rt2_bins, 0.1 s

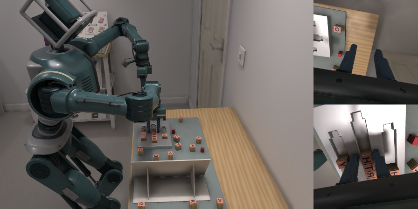R 390 -41 39, -1 0 -100, 100 -1 -1, 31. L 353 175 154, 1 0 -100, 8 100 0, 36. Base. Camera 373 -1108 751, 3 88 -48, 100 -5 -3

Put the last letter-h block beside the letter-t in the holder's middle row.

0 128 128 130 128 128 128 184 128 128 128 128 128 128 172 128 128 128
